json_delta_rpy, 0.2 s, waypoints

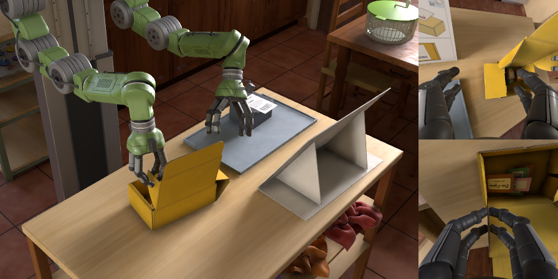R 635 -99 170, 17 -1 -98, 6 100 0, 0, tips 18 -7 146, 18 7 146, -18 8 147, -18 -7 146. L 591 193 189, 47 -37 -80, -8 -92 38, 104, tips 18 59 147, 18 -60 147, -18 -61 147, -18 60 147. Base. Camera 1579 -599 1068, -66 48 -59, 57 82 3

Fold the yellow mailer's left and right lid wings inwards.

{"right": {"position": {"x": -0.4, "y": 0.2, "z": -0.1}, "rotation": {"roll": 0.1, "pitch": 0.2, "yaw": -0.1}, "thumb": {"thumb_x": 0.2, "thumb_y": 12.4, "thumb_z": -6.0}, "index": {"index_x": 1.0, "index_y": -16.5, "index_z": -8.0}, "middle": {"middle_x": 1.0, "middle_y": -12.9, "middle_z": -5.5}, "ring": {"ring_x": 1.0, "ring_y": 10.3, "ring_z": -4.3}}, "left": {"position": {"x": 3.7, "y": -8.4, "z": 1.0}, "rotation": {"roll": 2.6, "pitch": -1.4, "yaw": -2.6}, "grip": 0.72, "thumb": {"thumb_x": 0.0, "thumb_y": -3.9, "thumb_z": 0.0}, "index": {"index_x": 0.0, "index_y": 11.1, "index_z": 0.0}, "middle": {"middle_x": 0.0, "middle_y": 10.2, "middle_z": 0.0}, "ring": {"ring_x": 0.0, "ring_y": -11.1, "ring_z": 0.0}}, "base": {"forward": 0.1, "left": 0.0, "turn_left": 0.0}}
